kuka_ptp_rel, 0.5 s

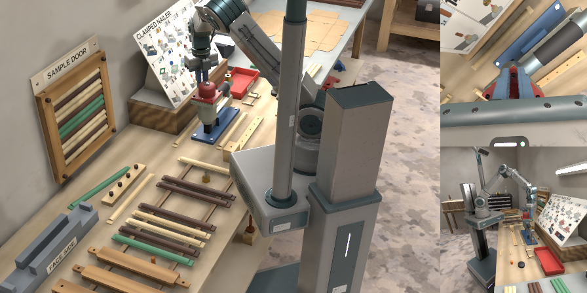R joints -55 42 -47 100 36 55 -16, 542 194 190, 0 0 -100, 16 -99 0, 12. Torso joints 532. Base. Camera -1114 654 1179, 77 -24 -59, -31 -95 -1

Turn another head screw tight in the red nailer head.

PTP_REL {A1 2.05, A2 -1.24, A3 3.36, A4 -0.13, A5 -2.71, A6 -1.08, A7 -11.07}
GRIP(0.2)
